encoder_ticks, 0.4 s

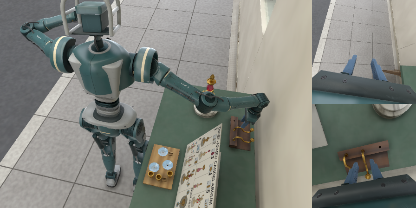R joints -45 64 51 47 -100 89 -152, 102 -743 107, 1 18 -98, 100 0 1, 34. L joints 87 65 -71 133 -110 84 59, 441 218 367, 58 -9 -81, -15 -99 0, 43. Torso joints 490. Base. Camera -826 -481 1254, 63 16 -76, 23 -97 -2
1541,2779,2623,2581,914,3060,324,34,3039,2787,1245,3564,793,3007,2717,43,490,0,0,2048

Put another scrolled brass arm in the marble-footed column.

1576,2769,2564,2570,911,3020,317,34,3039,2787,1245,3563,792,3007,2717,43,490,0,0,2048
